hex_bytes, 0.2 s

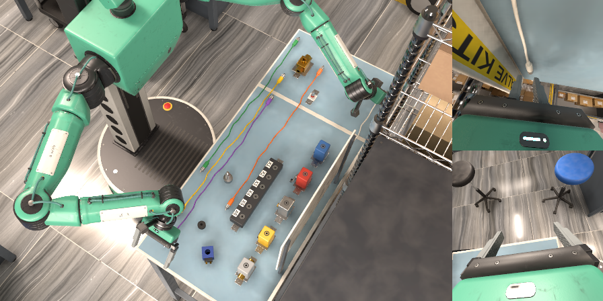R -272 1591 427, -36 77 -53, -83 -1 55, 110. L 530 1714 1070, 58 71 40, -64 10 76, 24. Base. Camera 1759, -3 90 44, 100 3 0

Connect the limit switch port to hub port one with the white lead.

8008008008008008000008867FC883800800800C86800800800
